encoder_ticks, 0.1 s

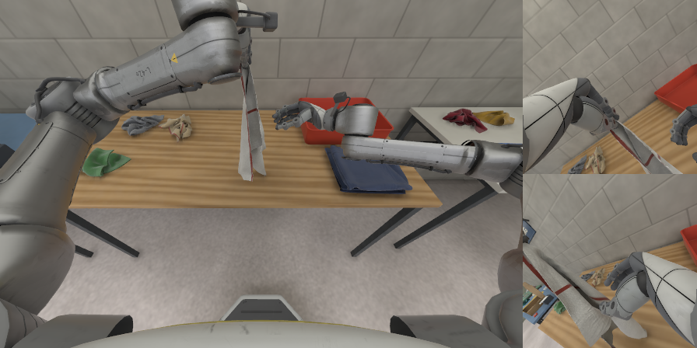R joints 62 66 -73 117 25 -10 133, 638 -57 306, -8 93 -37, 100 8 0, 33, tips 15 26 134, 25 75 136, 6 75 136, -11 76 131. L joints 82 41 -47 126 35 -105 75, 634 41 483, 47 -4 -88, -88 7 -47, 0, tips 17 -43 135, 25 -53 135, 9 -52 136, -12 -52 131. Torso joints 726. Base. Head 0 49. Camera 134 -1 622, 66 0 -75, 0 -100 0
2750,2802,1222,3382,2328,1934,3560,33,15,26,134,25,75,136,6,75,136,-11,76,131,2976,2510,1511,3477,2450,851,2905,0,17,-43,135,25,-53,135,9,-52,136,-12,-52,131,726,0,0,2048,2049,2601

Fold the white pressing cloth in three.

2760,2822,1211,3381,2341,1953,3556,32,15,26,134,25,75,136,6,76,135,-11,76,131,2977,2510,1511,3476,2450,851,2905,0,22,-80,116,19,-33,126,5,-41,130,-12,-52,131,726,0,0,2048,2048,2601
